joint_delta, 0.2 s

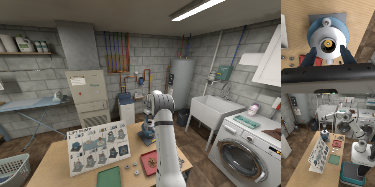R joints 17 40 77 0 63 -33, 664 -186 209, 0 1 -100, 27 -96 -1, 61. Torso joints 592. Base. Camera 12 121 780, 87 -29 -39, -32 -95 0

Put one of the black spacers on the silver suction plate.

R510479497500525490473 B500500500
